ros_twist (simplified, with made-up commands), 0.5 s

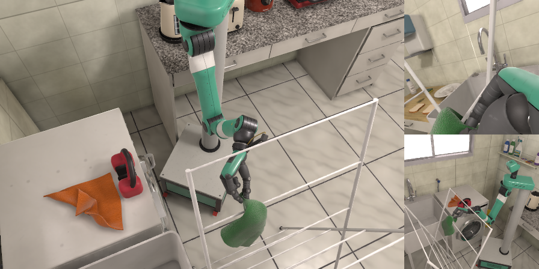R 594 375 1217, 58 56 -59, 78 -60 20, 0, tips 28 46 152, 25 68 153, 9 55 78. Camera 1067 404 2288, -52 -20 -83, -37 93 0

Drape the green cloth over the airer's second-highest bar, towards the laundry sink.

twist: {linear: {x: 0.002, y: 0.000, z: -0.120}, angular: {x: -0.05, y: 0.11, z: 0.41}}
gripper: {position: 0.000}
thumb: {thumb_x: 0.000, thumb_y: 0.000, thumb_z: 0.000}
index: {index_x: 0.000, index_y: 0.000, index_z: 0.000}
middle: {middle_x: 0.000, middle_y: 0.000, middle_z: 0.000}
